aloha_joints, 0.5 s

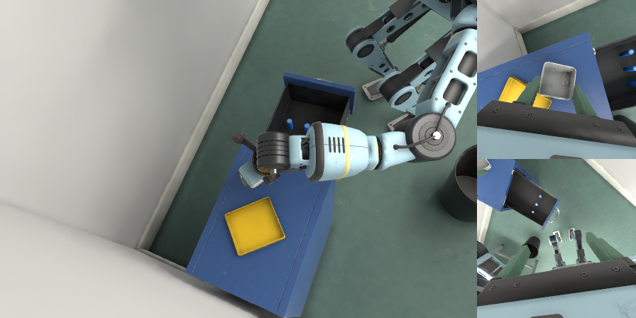R joints 163 3 -69 78 -61 115 -92, 431 29 1009, 0 0 -100, 0 -100 0, 110. L joints 115 41 -59 68 79 -83 125, 721 310 690, 26 -26 -93, -95 -25 -19, 59. Torso joints 158. Camera 710 678 1562, 4 -44 -90, -91 36 -22
[2.002, 0.710, -1.030, 1.194, 1.371, -1.451, 2.185, 0.54, 2.851, 0.052, -1.212, 1.363, -1.058, 2.011, -1.611, 1.00, 0.158]

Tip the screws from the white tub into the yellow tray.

[2.145, 0.590, -1.140, 0.929, 1.235, -1.540, 1.802, 0.50, 2.851, 0.051, -1.212, 1.363, -1.058, 2.010, -1.611, 1.00, 0.158]
